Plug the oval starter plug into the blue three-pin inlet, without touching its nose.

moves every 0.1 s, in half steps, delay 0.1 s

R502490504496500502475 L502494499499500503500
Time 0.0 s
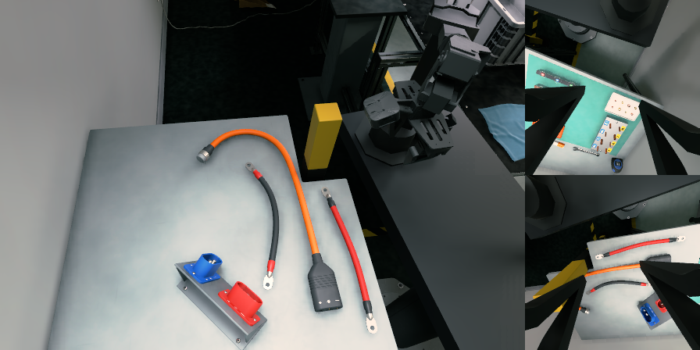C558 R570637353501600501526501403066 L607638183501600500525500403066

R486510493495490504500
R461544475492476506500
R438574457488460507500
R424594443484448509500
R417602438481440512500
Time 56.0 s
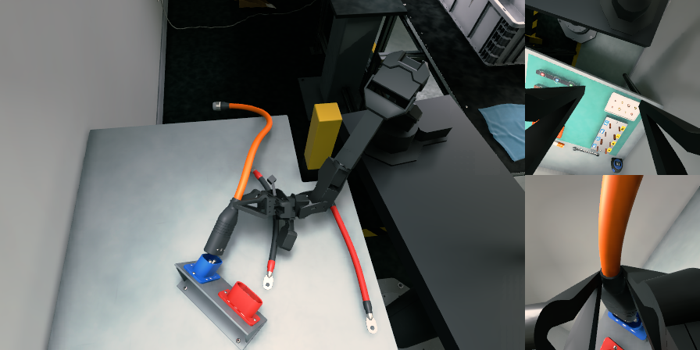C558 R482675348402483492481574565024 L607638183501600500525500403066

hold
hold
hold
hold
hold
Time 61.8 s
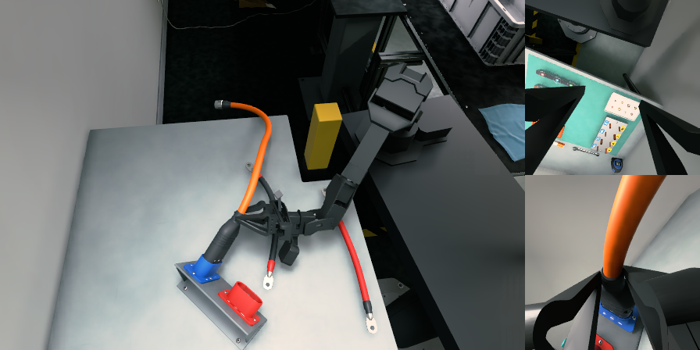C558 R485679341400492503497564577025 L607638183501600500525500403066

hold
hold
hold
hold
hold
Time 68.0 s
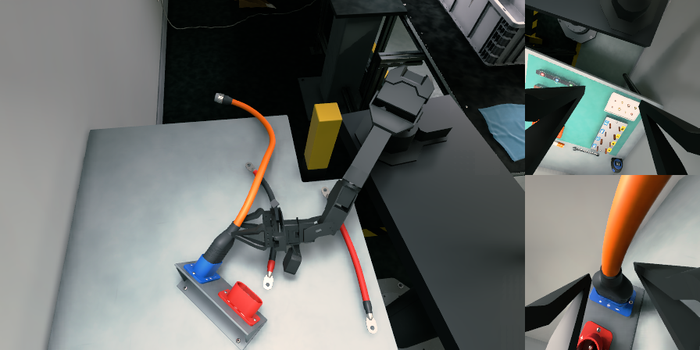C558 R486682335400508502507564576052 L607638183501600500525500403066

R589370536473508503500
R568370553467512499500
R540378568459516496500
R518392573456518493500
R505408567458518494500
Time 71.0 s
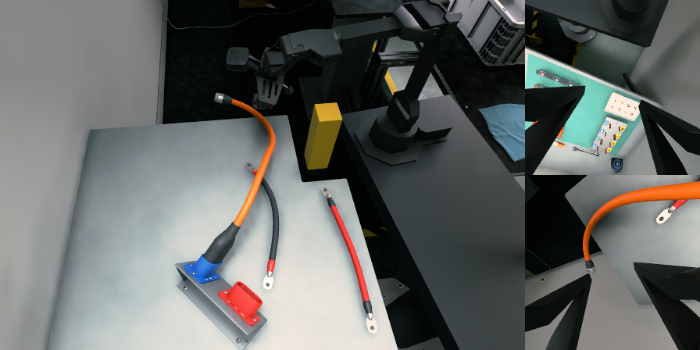C558 R500669418478597513478508403052 L607638183501600500525500403066

R513522562435588471500
R512522558437584470500
R510522554443578468500
R511522552447570468500
R513526545454562468500
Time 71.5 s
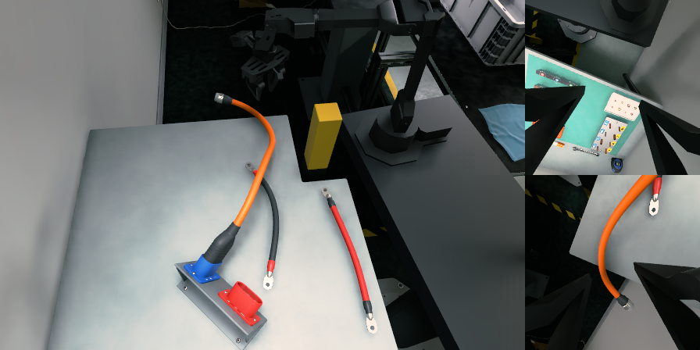C558 R504676429497597478427483434052 L607638183501600500525500403066

R515530539458556468500
R514538529464548467500
R514542522470538470500
R512534512480524478500
hold
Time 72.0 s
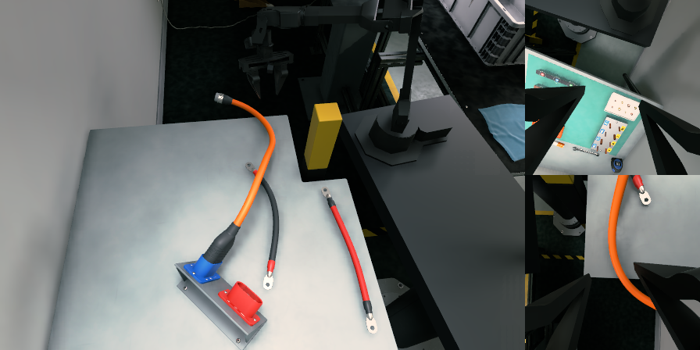C558 R506683435506589454407489466052 L607638183501600500525500403066

hold
hold
R502498499497502499500
hold
R502494499500502500489
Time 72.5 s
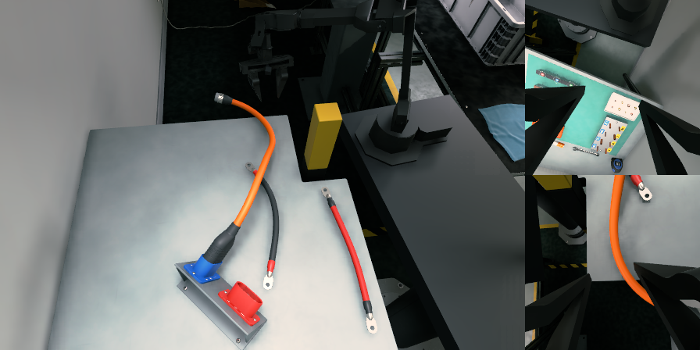C558 R507685436507587451405491470052 L607638183501600500525500403066

R501482493516502506500
R500468489531504513500
R498460479544504516500
R497452473550504520500
R498460470549504518500
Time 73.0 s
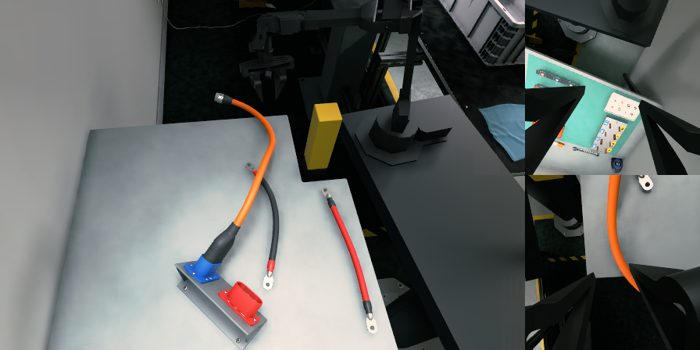C558 R507685434504594467404494471041 L607638183501600500525500403066

R499466472546504517500
R500468478532502514500
hold
hold
hold
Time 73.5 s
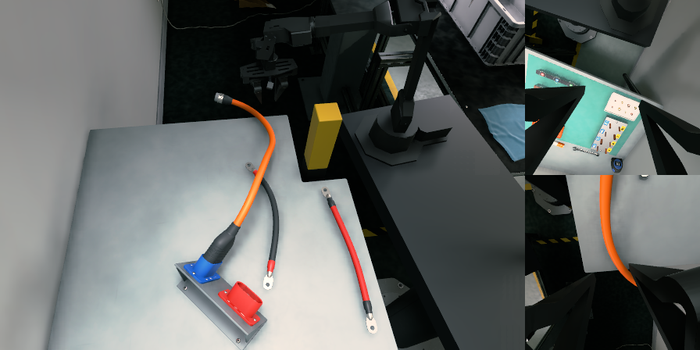C558 R507683430500599486404496471041 L607638183501600500525500403066

R500474500504500509500
hold
hold
R503518486497500503500
R507560475491502499500
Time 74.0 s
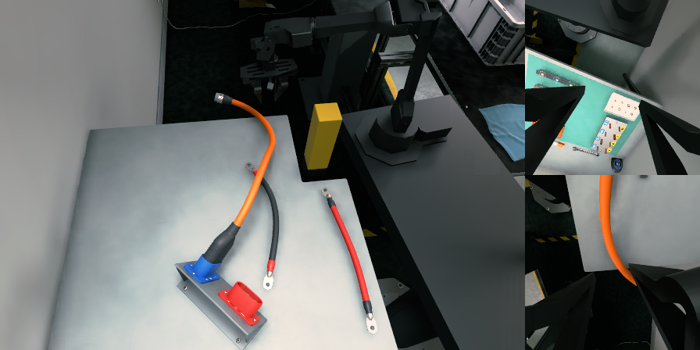C558 R507684430500599487404496471041 L607638183501600500525500403066

R508588468487502499500
R506600469486504497500
R504594474486504497500
R500580480486504497500
R501564487484504498500
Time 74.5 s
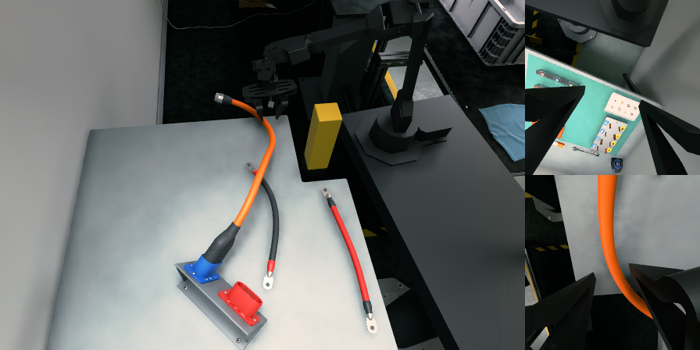C558 R508701425501598478404496474041 L607638183501600500525500403066

R499546494486504497500
R499528498488504498500
hold
hold
R500500500499500503460
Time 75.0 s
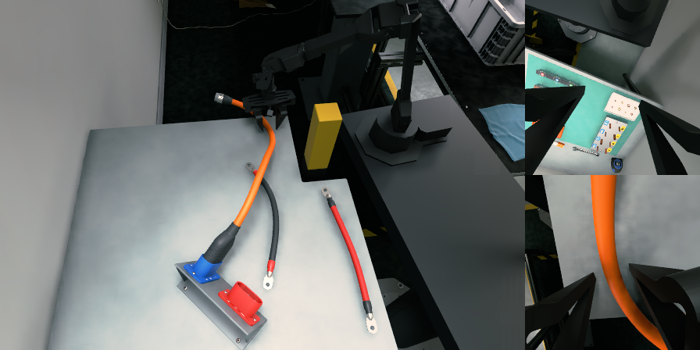C558 R508707424503596472403496476041 L607638183501600500525500403066

hold
hold
hold
hold
hold
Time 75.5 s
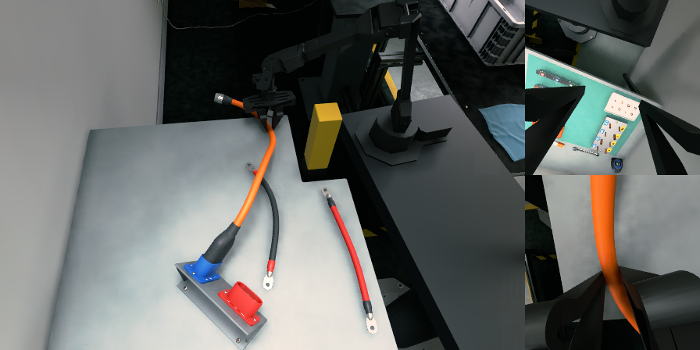C558 R508708424502596472403495475016 L607638183501600500525500403066

hold
R491462495510494509500
R485430491522486517500
R478412483529474522500
R468404477531462526500
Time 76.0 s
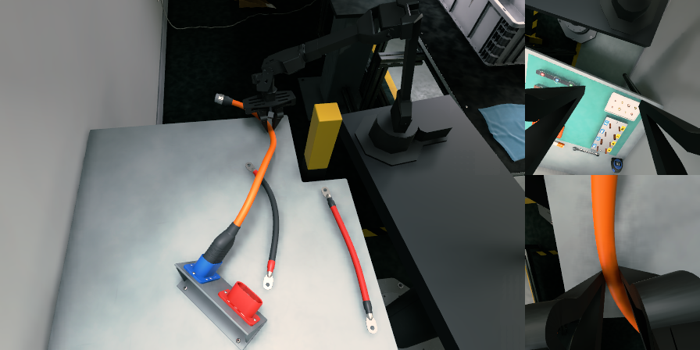C558 R508705423503598479405496469016 L607638183501600500525500403066

R460422472527450523500
R455444465523440518500
R446454464517432519500
R439466463510428518500
R433478466502428514500
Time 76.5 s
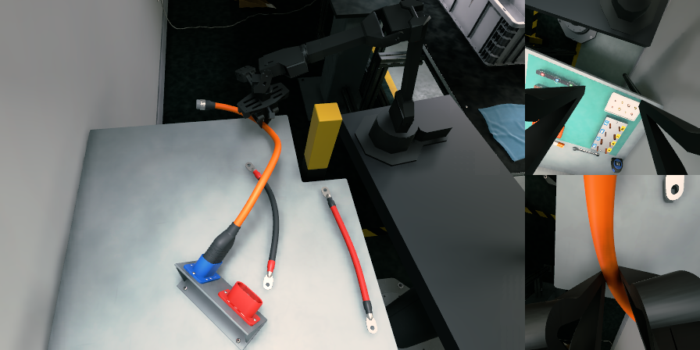C558 R501698419498600494425495434016 L607638183501600500525500403066

R432488468498428512500
R434496474495434509500
R441506479493442503500
R451512486491454499500
R461518495490464498500
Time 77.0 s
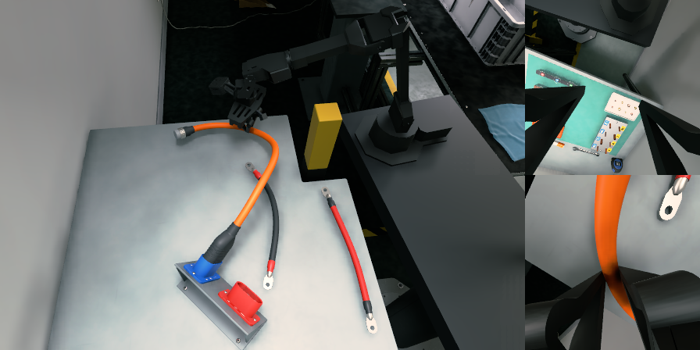C558 R491701416500600492460492409016 L607638183501600500525500403066

R472520501492474497500
R479518502494482496500
R486508502
hold
hold
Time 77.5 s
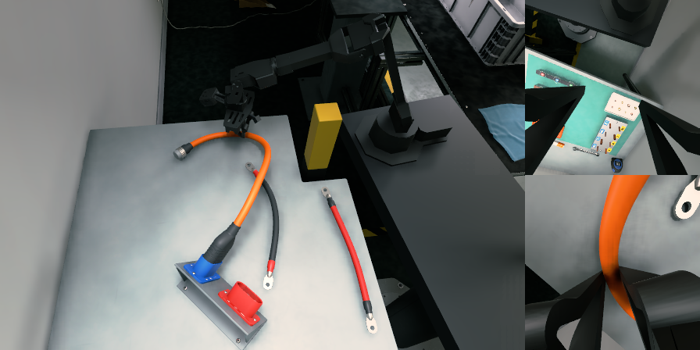C558 R489707417506599488470491405016 L607638183501600500525500403066

R488486498
hold
hold
hold
R493488499
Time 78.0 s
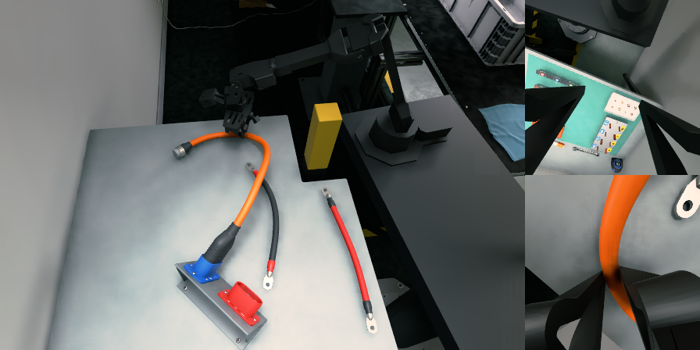C558 R488707417506599488470491405016 L607638183501600500525500403066

R493490499499496503525
hold
hold
hold
R493480499498500505500
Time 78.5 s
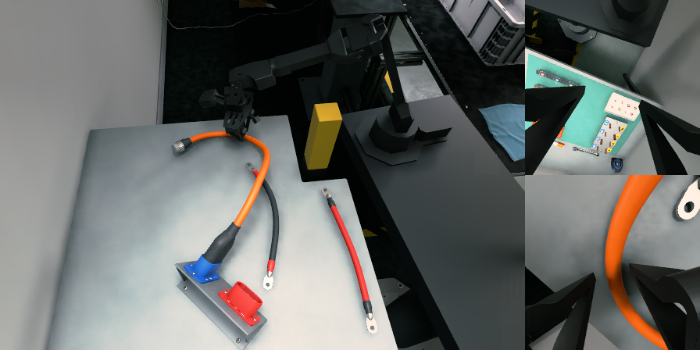C558 R489707417506599488471491405041 L607638183501600500525500403066

R493440499498500510500
R493394499500502515500
R493358503500512515500
R492332508501526517500
R496330510499544513500
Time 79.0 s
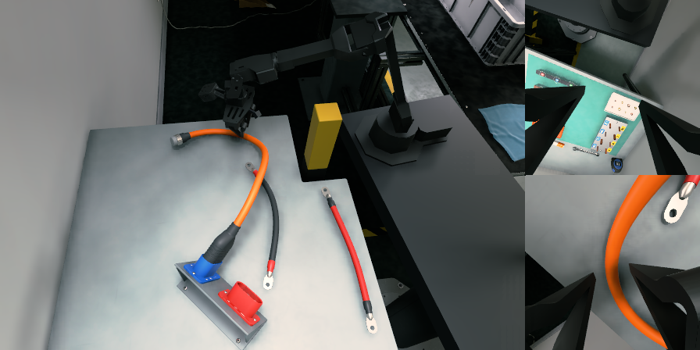C558 R489697417505599488466490406041 L607638183501600500525500403066

R500332515499558509500
R503338516499570507500
R503344518501576506500
R505358517501572506500
R504376515501560508500
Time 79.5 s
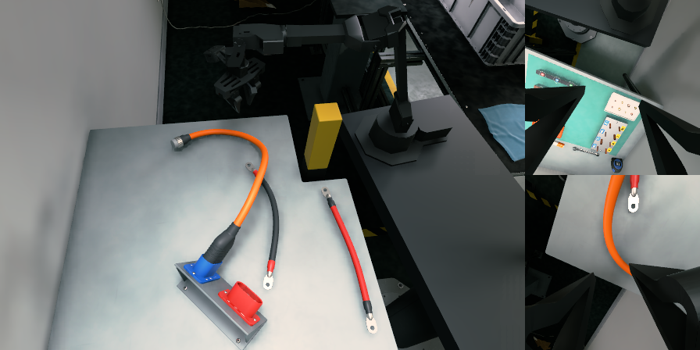C558 R489675420502599487428492431041 L607638183501600500525500403066

R505402513502538510500
R506426508500520511500
R504442505
hold
hold
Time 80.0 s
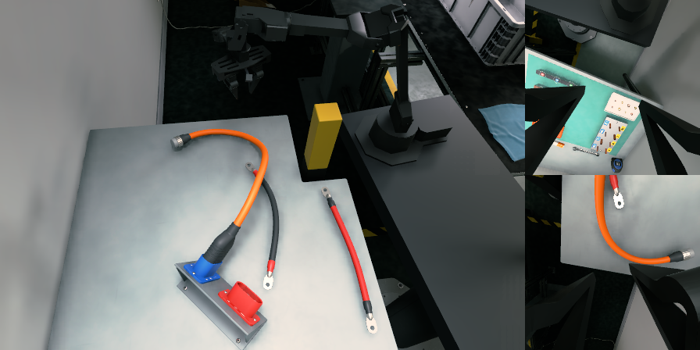C558 R490668421500599488417493444041 L607638183501600500525500403066

hold
hold
hold
hold
hold
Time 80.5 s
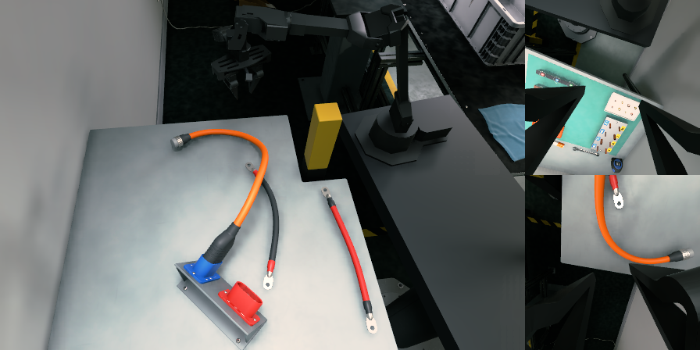C558 R490668421500599488417493444041 L607638183501600500525500403066

hold
hold
hold
hold
hold
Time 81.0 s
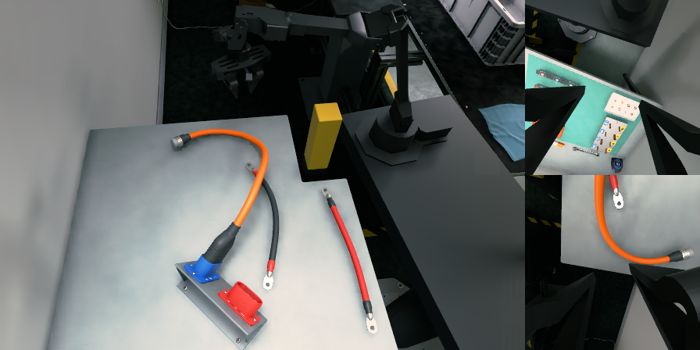C558 R490668421500599488417493444041 L607638183501600500525500403066

done
